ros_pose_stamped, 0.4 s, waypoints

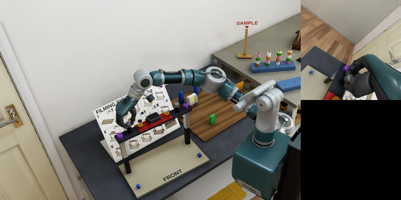R 577 220 1083, 1 1 -100, 34 94 1, 15, tips 15 32 124, 24 61 125, 6 61 125, -10 42 56, -22 42 51. Base. Camera -286 852 2085, 57 -52 -64, -73 -67 -11
pose: {position: {x: 0.5770, y: 0.2199, z: 1.0834}, orientation: {x: 0.171, y: 0.985, z: 0.005, w: 0.005}}
gripper: {position: 0.0147}
thumb: {thumb_x: 0.0149, thumb_y: 0.0315, thumb_z: 0.1242}
index: {index_x: 0.0244, index_y: 0.0611, index_z: 0.1252}
middle: {middle_x: 0.0064, middle_y: 0.0615, middle_z: 0.1255}
ring: {ring_x: -0.0105, ring_y: 0.0424, ring_z: 0.0561}
little: {little_x: -0.0221, little_y: 0.0420, little_z: 0.0506}
base: {forward: 0.0000, left: 0.0000, turn_left: 0.000}

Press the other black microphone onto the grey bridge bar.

pose: {position: {x: 0.5746, y: 0.2196, z: 1.0761}, orientation: {x: 0.167, y: 0.986, z: 0.005, w: 0.005}}
gripper: {position: 0.0002}
thumb: {thumb_x: 0.0189, thumb_y: 0.0625, thumb_z: 0.1112}
index: {index_x: 0.0204, index_y: 0.0451, index_z: 0.1192}
middle: {middle_x: 0.0054, middle_y: 0.0465, middle_z: 0.1185}
ring: {ring_x: -0.0107, ring_y: 0.0426, ring_z: 0.0560}
little: {little_x: -0.0217, little_y: 0.0420, little_z: 0.0505}
